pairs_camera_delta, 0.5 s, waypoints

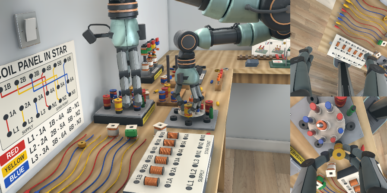R 148 39 1138, 7 95 31, 75 15 -65, 20, tips 0 -20 145, 12 18 146, -12 16 146. L -34 -18 695, 6 94 32, -13 -31 94, 126, tips 0 75 145, 12 -74 147, -12 -74 147. Base. Camera 1288, -5 -94 -32

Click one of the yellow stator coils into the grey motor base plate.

R: position x=+1 y=+11 z=+3 rotation rx=+1.3 ry=+0.0 rz=-0.3 grip=-17 thumb thumb_x=+0 thumb_y=+41 thumb_z=-27 index index_x=+0 index_y=-35 index_z=-19 middle middle_x=+0 middle_y=-33 middle_z=-18 | L: position x=+0 y=+0 z=+0 | base forward=+0 left=+0 turn_left=+0.0
